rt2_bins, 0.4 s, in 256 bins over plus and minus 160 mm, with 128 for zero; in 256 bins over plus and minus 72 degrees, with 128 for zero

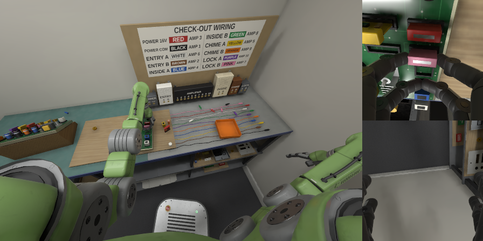R 317 -543 126, 0 0 -100, 98 20 0, 126, tips 18 -74 147, 18 74 147, -18 74 147, -18 -74 147. L 535 268 65, -29 1 -96, 24 -97 -8, 30, tips 18 23 147, 18 -23 146, -18 -6 142, -18 5 142. Base. Camera 106 5 711, 62 6 -79, 9 -100 0

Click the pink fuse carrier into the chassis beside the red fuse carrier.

0 128 128 128 128 128 128 0 128 128 128 128 128 128 128 128 128 128 128 128 127 128 122 128 128 128 227 128 117 121 127 142 116 128 141 117 128 114 117 128 128 128
